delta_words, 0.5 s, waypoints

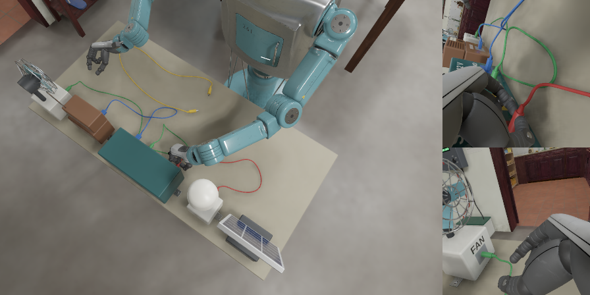R -470 974 667, -45 61 -65, -82 0 57, 12, tips 15 28 124, 15 67 126, 7 44 74. L -145 1051 309, -27 90 -34, 78 0 -63, 1, tips 21 -35 106, 19 -57 107, 7 -45 63. Base. Camera 1841, 1 94 34, 100 -1 0

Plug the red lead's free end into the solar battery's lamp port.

R near 1 tipaway 0 open 1t499500500i500500500m500500500 L left 2 down 2 near 3 cw 1 close 1t498485491i503514491m500500500 B500500500
